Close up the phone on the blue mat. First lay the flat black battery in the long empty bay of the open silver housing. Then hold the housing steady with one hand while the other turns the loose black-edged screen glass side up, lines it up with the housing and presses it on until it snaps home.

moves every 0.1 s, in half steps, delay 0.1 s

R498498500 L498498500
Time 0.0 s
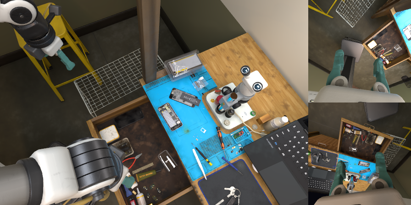C569 R476624255500600500414500550072e419523231 L431628331500600500587500450072e371539296

R496500500 L498502500
R496508500e500510500 L498508500e500510500
R496520500e500522500 L496518498e500522500
R498530498e498534500 L496530498e498534500
R498538498e500542500 L498540500e500542500
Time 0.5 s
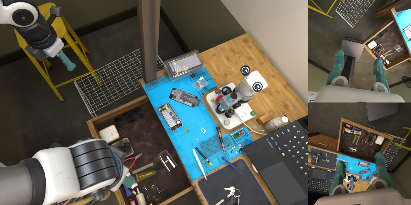C569 R476626255500600500414500550072e419525231 L431630331500600500587500450072e372541296

R498548500e504546500 L498550500e502548502
R498554500e508548503 L498554500e504550502
R498554500e506548500 L496554500e502548502
R496548500e502548500 L498548500e500548500
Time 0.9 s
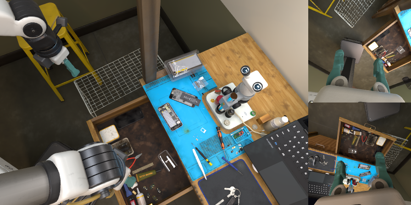C569 R476635255500600500414500550072e420534231 L431640331500600500587500450072e372550296

R496544498e498548500 L498544498e500548500
R498542498e498546500 L498542498e500546500
R498546500e502546500 L496544498e500546500
R498544500e500546500 L496544500e500546500
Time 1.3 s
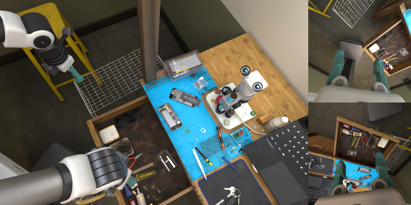C569 R476645254500600500414500550072e420543231 L431649331500600500587500450072e372559296

R498544500e500546500 L498544500e500546500
R496546500e500546500 L498546500e502548500
R498544500e500546500 L498544500e500546500
R498544500e500546500 L498544500e500546500
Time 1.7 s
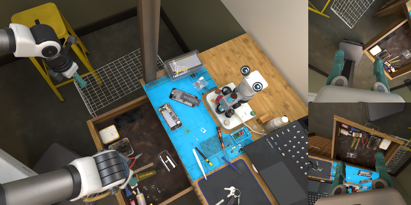C569 R476654255500600500414500550072e420552231 L431659331500600500587500450072e372568296

R498544500e500546500 L498544500e500546500
R496544500e500546500 L498546500e500546500
R498542498e500546500 L498544500e500546500
R498542498e498546500 L496542500e498546500
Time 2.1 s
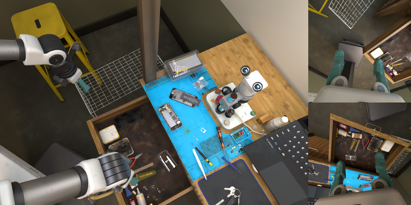C569 R476663255500600500414500550072e420561232 L431668331500600500587500450072e372577296

R498542500e498546500 L496542500e498546500
R496544500e500548500 L498544498e500546500
R498544500e500546500 L498544498e500546500
R498544500e500546500 L498544498e500546500
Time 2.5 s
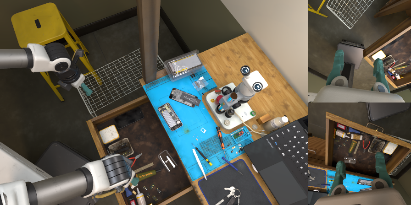C569 R476672255500600500414500550072e420570231 L431676331500600500587500450072e372586296

R498540500e496546500 L498540500e498544500
R498530500e490544497 L498530500e496542498
R498520500e492532497 L498520500e498530498
R498508498 L498508500
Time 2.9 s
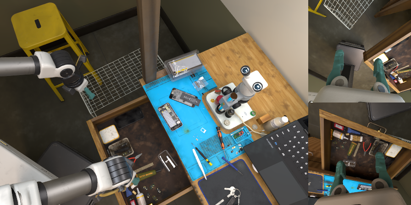C569 R476680255500600500414500550072e419579231 L431685331500600500587500450072e372595296

hold
hold
hold
hold
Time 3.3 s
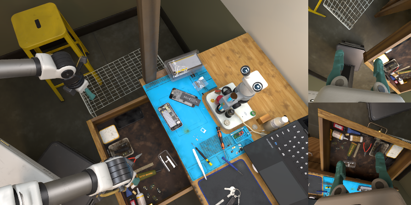C569 R476681254500600500414500550072e419581231 L431686331500600500587500450072e372596296

R503498508498492498460
R511500519496480496460
R523500540495460492460
R532502554493444489500
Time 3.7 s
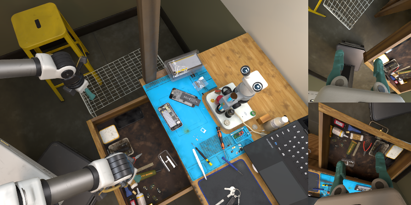C569 R477681257501600498410502543068e420581232 L431686331500600500587500450072e372597296

R543502571489428485467
R552502582487420483500
R557502592485414481500
R559502597483414479500
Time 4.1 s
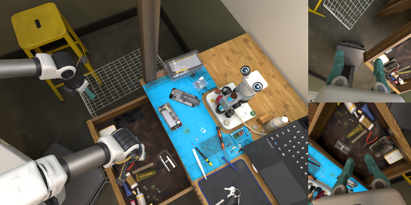C569 R487682271512599494401512496025e428583236 L431686331500600500587500450072e372596296

R559500599482414477500e555528538
R561500601482416475500
R563500603482418473500
R565502605480418472500
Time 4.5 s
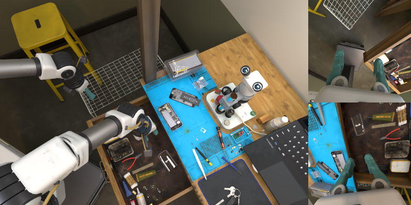C569 R498683290530595494422521441025e439588244 L431686331500600500587500450072e372596296

R566500607478420470500
R566500607476422468500
R566500611475424464500
R566498611473426462500
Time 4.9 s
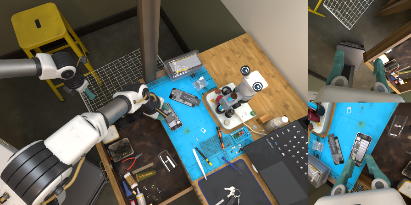C569 R512684311549587500467519408025e447597254 L431686331500600500587500450072e371596296

R563498603475434464500
R556498590476442466500
R539498567484458473500
R527496546489472479500
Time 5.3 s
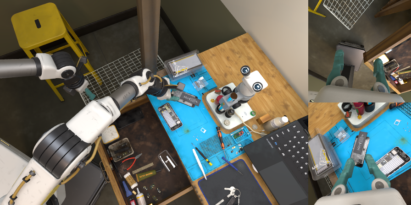C569 R523684330564576510511504401025e451608265 L431686331500600500587500450072e371596295

R515494521495486488500
hold
hold
hold
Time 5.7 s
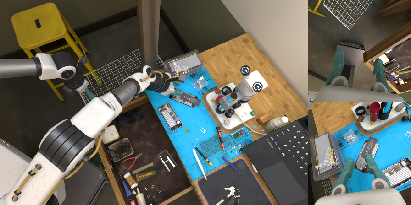C569 R526684335568572514520500402025e452612268 L431686331500600500587500450072e371596295

hold
hold
R496496498
R496494498
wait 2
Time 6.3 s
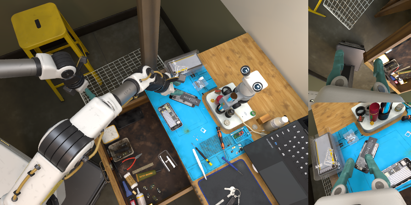C569 R526684335568572514520500402025e452611268 L431686331500600500587500450072e371596295

hold
R498506500
R498518498
R498532498
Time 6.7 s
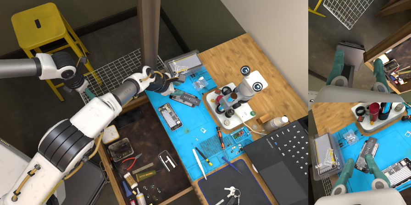C569 R526684335568572514520500402025e452612268 L431686331500600500587500450072e371596295

R498540496
R496542498
R496538498
R496530498
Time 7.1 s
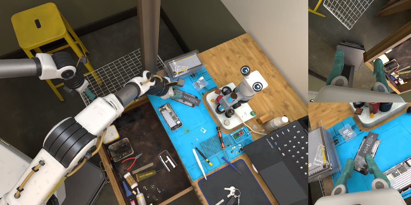C569 R526692334568572514520500402025e452615270 L431686331500600500587500450072e371596295

R498520498
R498512498
R498506500
R498502500
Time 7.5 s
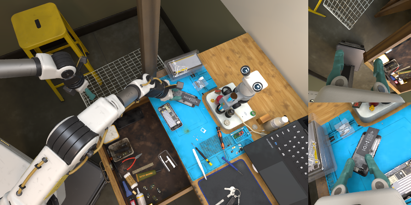C569 R526697334568572514520500402025e453617272 L431686331500600500587500450072e371596295

hold
hold
R496500500500498500500
R492500499500494500500
R484500499500484500500e503488486
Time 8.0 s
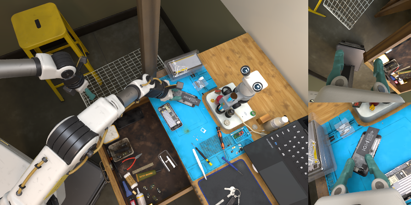C569 R526697334568572514520500402025e453617272 L431686331500600500587500450072e372596296

R474500498500472500500e499476482
R466500498500464502500
R462500499500460502500
R462500499500460500500
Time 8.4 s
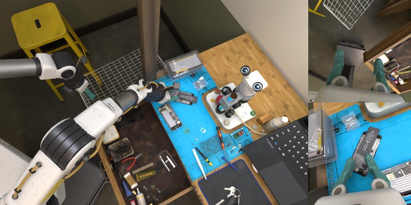C569 R521697334564572527538500407025e452613269 L431686331500600500587500450072e371596296

R462500497500460500500
R464500495500460500500
R464502495498458502500
R464502495498458502500
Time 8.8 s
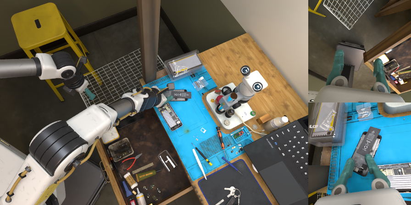C569 R515697334555571543561500421025e450607266 L431686331500600500587500450072e372596296

R464502495500460502500
R470500498500464500500
R476498498500470500500
R484484501500480500500
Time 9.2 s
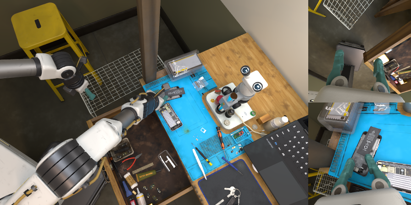C569 R509697333543572555579499439025e456606256 L431686331500600500587500450072e371596296

R492470497500494500500
R505462488500512502500
R512468475500526502500
R519476465498536502500
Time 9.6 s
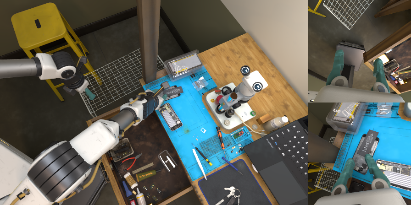C569 R508692332542572555579500439025e454603255 L431686331500600500587500450072e371596296

R521486459498542502500
R519494459498544502500
R519496459498542502500
R516490467498536500500
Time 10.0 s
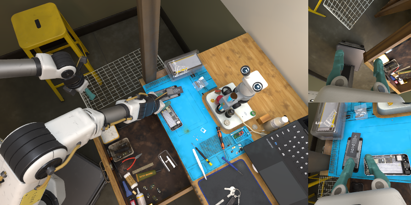C569 R512690324553574541561501420025e442599263 L431686331500600500587500450072e372596296

R511486481498522498500
R503490492498510498500
hold
hold
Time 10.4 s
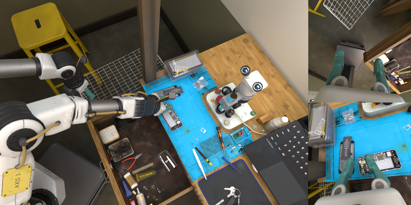C569 R514689321558574534550500413025e429602275 L431686331500600500587500450072e371596295

hold
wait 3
R498500500
hold
hold
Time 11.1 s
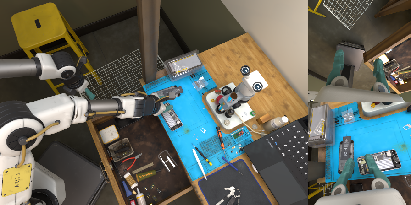C569 R514689321558574533549500413025e428603276 L431686331500600500587500450072e371596296

hold
R502508496
R509518493500500500492
R513528489
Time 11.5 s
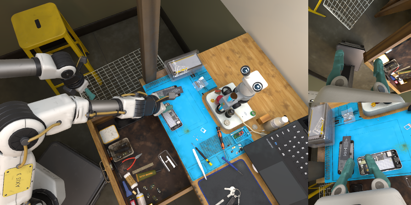C569 R514690321558574533550500413025e429603275 L431686331500600500587500450072e371596296

R511528489e574496453
R507522492e572496451
R502514496e549500465
Re523504486
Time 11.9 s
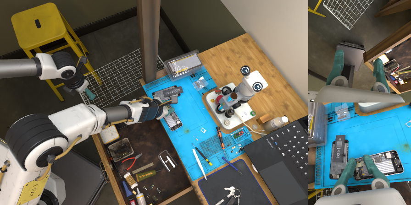C569 R517695319558574533549500413017e441602268 L431686331500600500587500450072e371596295

R496506500
R498506496500498500500
R499506492
R499506486
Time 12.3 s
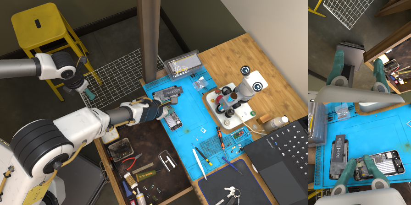C569 R517696319558574534550500413017e444602265 L431686331500600500587500450072e371597296

R499506484
R501506484
R503506482
R501506482
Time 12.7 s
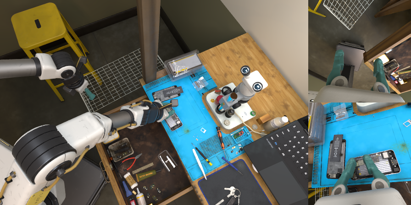C569 R517696317558574534550500413017e446602262 L431686331500600500587500450072e371597296

R501506482
R499506484
R499504488
R499498490
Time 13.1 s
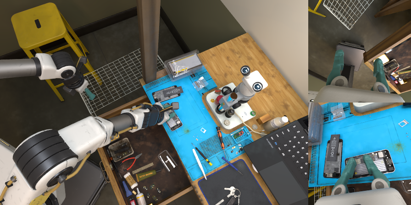C569 R518696315558574534550500413017e448601260 L431686331500600500587500450072e371597296

R496490494
R488488501
R479486507
R475490510
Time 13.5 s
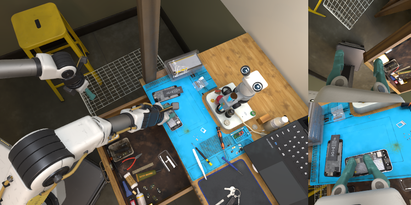C569 R517694314558574534550500413017e446600260 L431686331500600500587500450072e371597295

R477494510
hold
R494498502
hold
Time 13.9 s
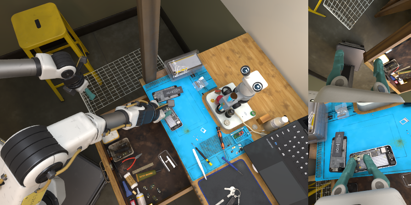C569 R514693316558574533550500413017e443599261 L431686331500600500587500450072e371597295

hold
hold
R498510500498502506497e475512538
R502510506e455522563
R503508512498500504500e460524557
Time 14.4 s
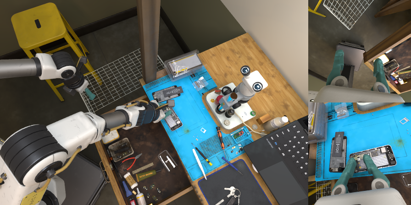C569 R514694316557575533550500413017e442599263 L431686331500600500587500450072e371597295

R501508508
R500514502
R500512500e527504486
R500506498
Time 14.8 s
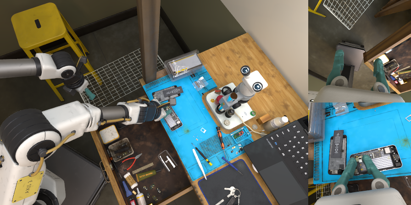C569 R514697318556577532550500413014e438602270 L431686331500600500587500450072e371596295

hold
hold
R498502498500500500493
hold
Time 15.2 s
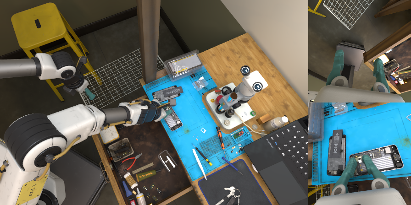C569 R515697318556576532549500413014e440602268 L431686331500600500587500450072e371596296

hold
hold
R498500500500498500497
hold
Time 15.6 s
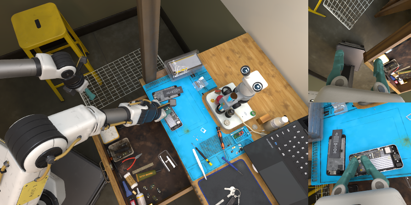C569 R515697318556576532549500413006e441602268 L431686331500600500587500450072e372597296

hold
R498500500
hold
hold
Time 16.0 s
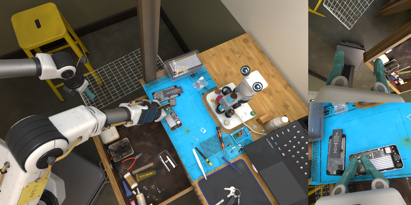C569 R515697318556577532550500413005e441602267 L431686331500600500587500450072e371596296

hold
R498496498e483504519
R498492498e468504532
R498488498e453512543
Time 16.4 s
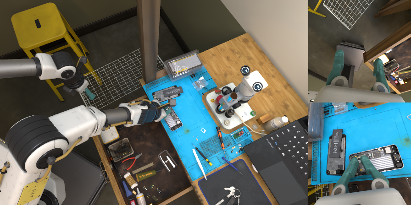C569 R515697318556576532550500413005e441602268 L431686331500600500587500450072e371597296

R498480500e445514544
R498478500
R496480500
R498488498500502500500
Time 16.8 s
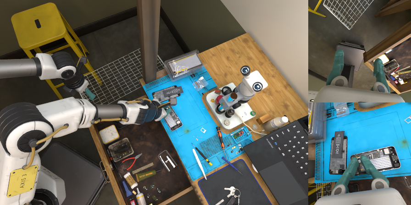C569 R514695318555577533550500414005e431604275 L431686331500600500587500450072e371597295

hold
hold
hold
R504498504
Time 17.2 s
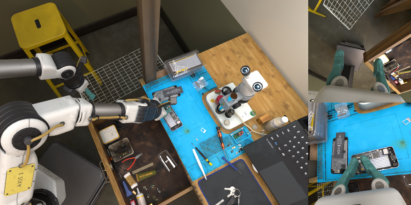C569 R514693318556577532550500413005e430604276 L431686331500600500587500450072e371597295

R511498509
R523498518
R528496522
R528498522
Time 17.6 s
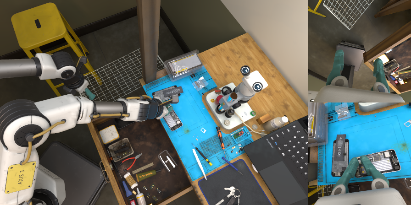C569 R517693319556577532550500413005e430607278 L431686331500600500587500450072e371597295

R523502518
R513508511
R504514504
R500514500
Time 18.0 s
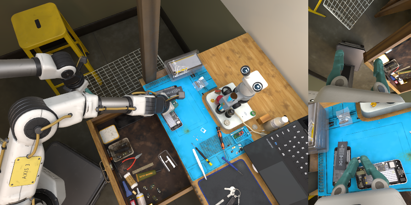C569 R522694323555577532550500413005e431612282 L431686331500600500587500450072e371597295

R498514498500500500511
R498508498
hold
hold
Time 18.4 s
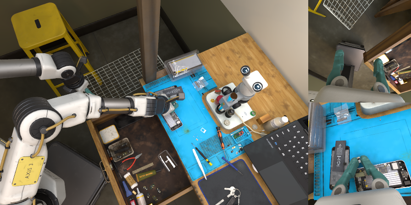C569 R522697323555577532550500413005e432614282 L431686331500600500587500450072e371597295

hold
hold
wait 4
R498492500
R498486500
